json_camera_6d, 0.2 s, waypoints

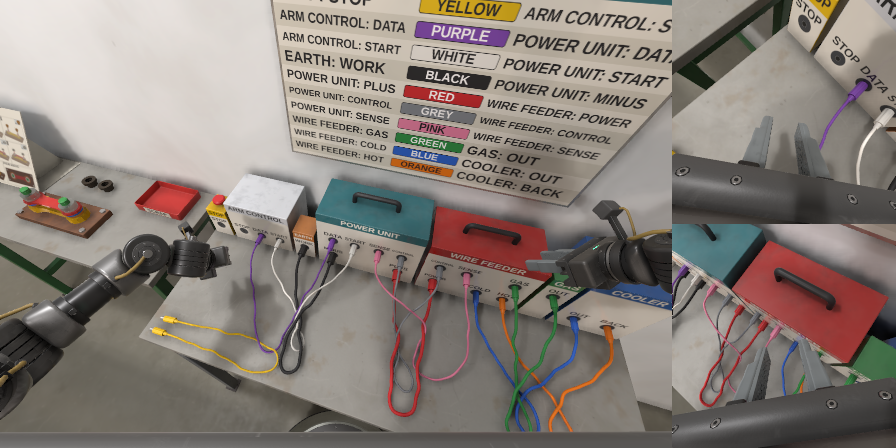R 412 74 588, -28 11 95, 88 -37 30, 34. L -336 106 815, -14 16 98, 96 -23 18, 27. Base. Head 0 51. Camera 820, 0 -62 -78
{"right": {"position": [0.412, 0.074, 0.588], "rotation": [-0.385, -0.923, -0.003, 0.880, -0.368, 0.299], "gripper": 0.034}, "left": {"position": [-0.336, 0.106, 0.815], "rotation": [-0.251, -0.960, 0.121, 0.958, -0.228, 0.175], "gripper": 0.027}, "base": [0.000, 0.000, 0.000], "head": [-0.001, 0.897]}

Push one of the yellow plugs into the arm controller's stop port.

{"right": {"position": [0.412, 0.074, 0.588], "rotation": [-0.385, -0.923, -0.003, 0.880, -0.368, 0.299], "gripper": 0.034}, "left": {"position": [-0.359, 0.128, 0.800], "rotation": [-0.391, -0.917, 0.087, 0.893, -0.355, 0.276], "gripper": 0.027}, "base": [0.000, 0.000, -0.001], "head": [-0.001, 0.896]}
